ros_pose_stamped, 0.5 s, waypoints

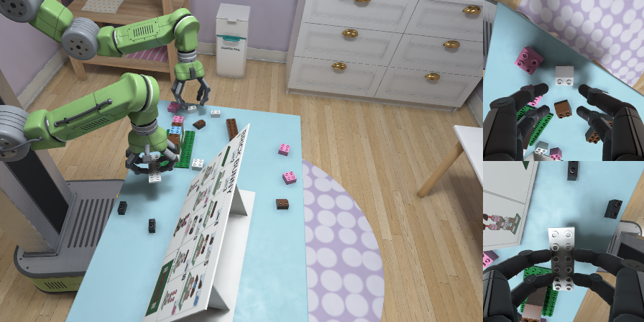R 379 -163 797, 1 0 -100, -99 -13 -1, 25, tips 18 -22 130, 18 20 129, -18 20 129, -18 -22 130. L 474 149 777, 6 -18 -98, 94 35 0, 42, tips 18 28 146, 18 -29 146, -18 -29 147, -18 28 146. Base. Camera 529 -751 1498, 10 65 -75, 99 -7 7
right_pose: {position: {x: 0.3794, y: -0.1629, z: 0.7975}, orientation: {x: -0.752, y: 0.659, z: -0.003, w: 0.001}}
right_gripper: {position: 0.0255}
right_thumb: {thumb_x: 0.0184, thumb_y: -0.0218, thumb_z: 0.1302}
right_index: {index_x: 0.0184, index_y: 0.0197, index_z: 0.1292}
right_middle: {middle_x: -0.0184, middle_y: 0.0198, middle_z: 0.1294}
right_ring: {ring_x: -0.0184, ring_y: -0.0216, ring_z: 0.1304}
left_pose: {position: {x: 0.4745, y: 0.1494, z: 0.7774}, orientation: {x: 0.569, y: 0.817, z: -0.055, w: 0.075}}
left_gripper: {position: 0.0418}
left_thumb: {thumb_x: 0.0181, thumb_y: 0.0284, thumb_z: 0.1464}
left_index: {index_x: 0.0184, index_y: -0.0294, index_z: 0.1461}
left_middle: {middle_x: -0.0184, middle_y: -0.0286, middle_z: 0.1466}
left_ring: {ring_x: -0.0184, ring_y: 0.0282, ring_z: 0.1462}
base: {forward: 0.0000, left: 0.0000, turn_left: 0.000}

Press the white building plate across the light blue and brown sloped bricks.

right_pose: {position: {x: 0.4159, y: -0.0610, z: 0.8353}, orientation: {x: -0.691, y: 0.722, z: -0.001, w: -0.001}}
right_gripper: {position: 0.0093}
right_thumb: {thumb_x: 0.0184, thumb_y: -0.0061, thumb_z: 0.1202}
right_index: {index_x: 0.0184, index_y: -0.0059, index_z: 0.1139}
right_middle: {middle_x: -0.0184, middle_y: -0.0058, middle_z: 0.1135}
right_ring: {ring_x: -0.0184, ring_y: 0.0068, ring_z: 0.1113}
left_pose: {position: {x: 0.4753, y: 0.1496, z: 0.7771}, orientation: {x: 0.569, y: 0.817, z: -0.056, w: 0.079}}
left_gripper: {position: 0.0419}
left_index: {index_x: 0.0184, index_y: -0.0297, index_z: 0.1460}
left_middle: {middle_x: -0.0184, middle_y: -0.0288, middle_z: 0.1464}
left_ring: {ring_x: -0.0184, ring_y: 0.0279, ring_z: 0.1460}
